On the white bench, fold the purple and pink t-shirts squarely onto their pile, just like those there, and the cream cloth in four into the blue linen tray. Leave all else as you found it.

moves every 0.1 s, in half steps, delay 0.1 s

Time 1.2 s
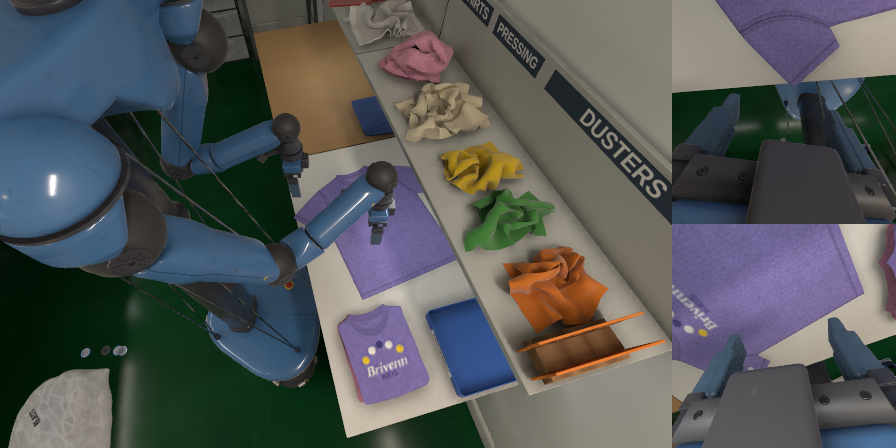C559 R519709370500600500498500400094e456670325 L459709414500600500497500400094e382669403

hold
B500500506
B500500520
B500500537
B500500551
B500500557
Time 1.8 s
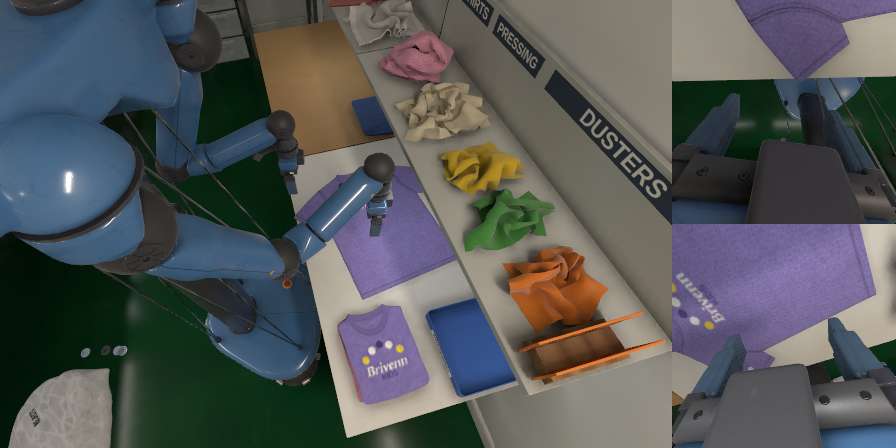C559 R517709379500600500506500400094e458671328 L455709418500600500506500400094e380669402

B500500556
B500500548
B500500534
B500500516
hold
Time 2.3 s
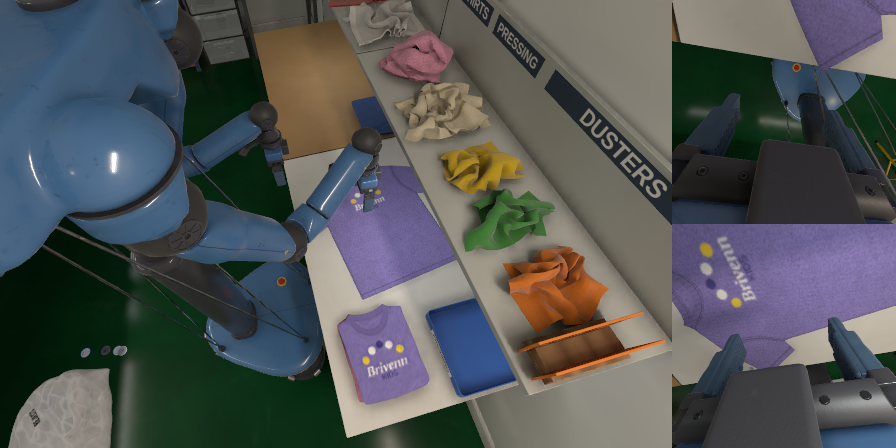C559 R512709398500600500522500403094e462670339 L443709426500600500522500402094e371669396

hold
hold
hold
hold
R502500490500492500500 L508498502501500496500
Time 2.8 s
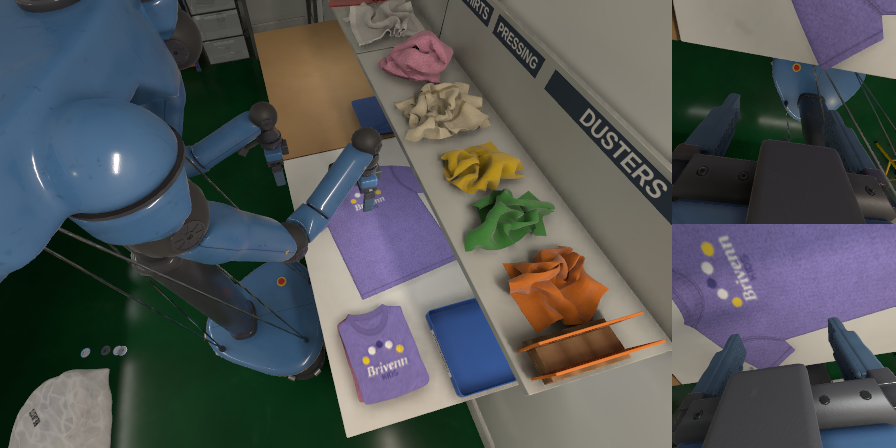C559 R512709399500600500523500403094e462670339 L443709426500600500523500403094e371669396

R503502478500484500494 L517496504502500490500
R506502467500476500500 L525494506504500484500
R508502459500470500491 L531494510505500481500
R509504457500466500500 L534494511505500479500
R509504455500466500496 L534492511506500477500
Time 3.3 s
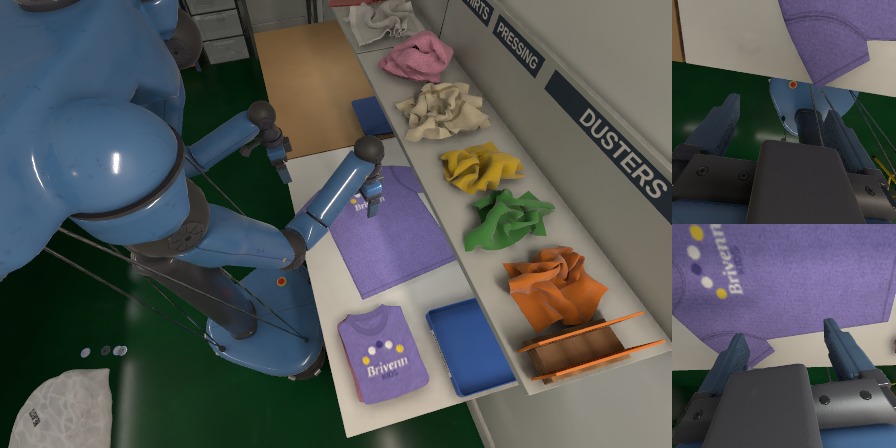C559 R513709391500600500543500410085e461672335 L450708427513599503523500403094e371668395

R509504457500466500500 L534492511506500477500
R509504457498466500496 L536492511506500477500
R511502457498466500500 L536494511505500479500
R511504455500466500496 L534494511505500479500
R511504455500466500500 L534492511505500479500
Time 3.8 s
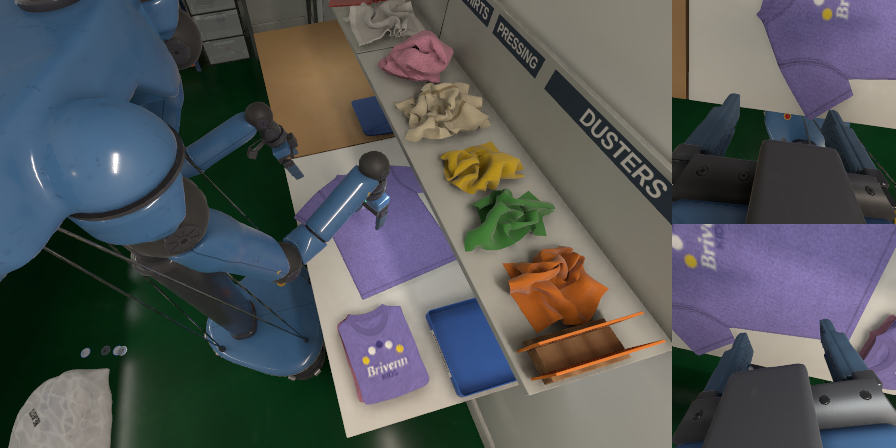C559 R515710380500600500568500426077e459675328 L459706430532595507523500403094e369667393

R509504457500466500497 L534492511506500477500
R509504457500466500500 L535494509506500477500
R509502455498466500496 L535492509505500479500
R509504455498466500500 L534492511505500479500
R509504457500466500496 L531494510505500481500
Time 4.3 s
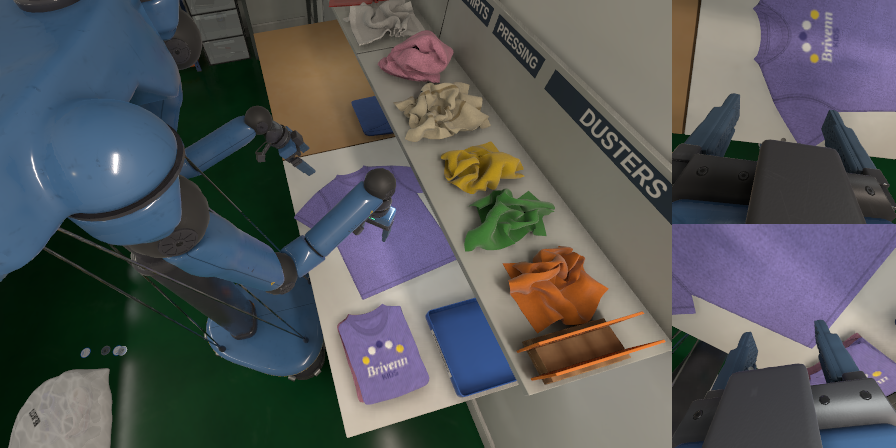C559 R518712366500600500590500456066e456677322 L470704433552584512523500403094e368666391

R509504457500466500500 L517496504
R508504459500468500500 L504498501501500496500
R506500477500482500500
R502500492498494500500
hold
